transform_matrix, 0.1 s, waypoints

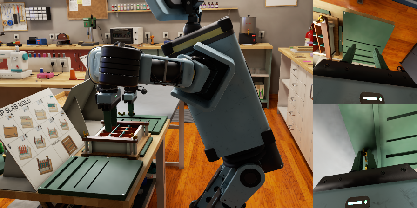R 470 -427 16, 0 0 -100, -4 100 0, 14. L 347 256 183, -1 0 -100, 0 100 0, 50. Base. Camera -27 1306 555, 19 -95 -26, -98 -19 -2
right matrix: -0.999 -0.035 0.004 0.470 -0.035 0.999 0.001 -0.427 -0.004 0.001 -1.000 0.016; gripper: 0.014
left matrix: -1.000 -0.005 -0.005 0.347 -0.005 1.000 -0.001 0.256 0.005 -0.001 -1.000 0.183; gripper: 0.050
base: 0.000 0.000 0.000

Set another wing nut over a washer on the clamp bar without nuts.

right matrix: -1.000 -0.031 0.005 0.471 -0.031 1.000 0.002 -0.428 -0.005 0.002 -1.000 0.016; gripper: 0.000
left matrix: -1.000 -0.006 -0.003 0.347 -0.007 1.000 0.005 0.256 0.003 0.005 -1.000 0.183
base: -0.001 0.000 0.000
